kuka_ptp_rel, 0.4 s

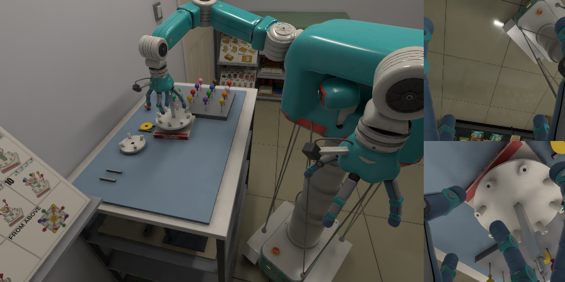R joints 74 100 -80 104 -79 82 -17, 377 -518 1020, -6 -5 -100, -80 -59 8, 31, tips 0 -42 122, 68 0 123, 0 3 121, -67 0 123. L joints 98 49 -69 100 -74 96 -16, 429 129 1125, 0 0 -100, 0 -100 0, 126, tips 0 73 123, 73 0 123, 0 -73 123, -73 0 123. Torso joints 479. Base. Camera 771 155 1473, -52 -57 -64, -72 70 -4

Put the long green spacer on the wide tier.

R: PTP_REL {A1 2.25, A2 8.90, A3 3.93, A4 -2.92, A5 4.21, A6 7.22, A7 -5.69}
R: GRIP(31.2)
R: SET_thumb({thumb_x 0.0, thumb_y -0.9, thumb_z 1.4})
R: SET_middle({middle_x 0.0, middle_y 0.5, middle_z -0.9})
